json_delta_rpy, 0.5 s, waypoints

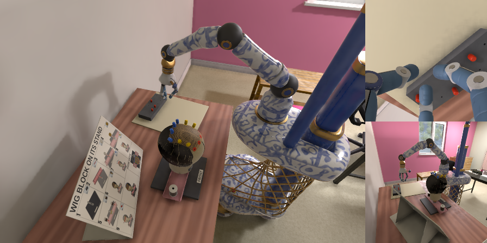R 598 149 117, 1 10 -99, 87 49 6, 22, tips 0 -19 146, 16 9 146, -17 10 146. Base. Camera 48 861 823, 37 -60 -71, -84 -54 2

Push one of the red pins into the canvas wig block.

{"arm": {"position": {"x": 70.9, "y": -52.1, "z": -44.3}, "rotation": {"roll": -5.5, "pitch": 0.3, "yaw": 0.0}, "grip": 0.16, "index": {"index_x": 0.3, "index_y": 0.1, "index_z": 0.1}, "middle": {"middle_x": -0.4, "middle_y": -0.1, "middle_z": -0.4}}, "base": {"forward": 0.0, "left": 0.1, "turn_left": 0.0}}
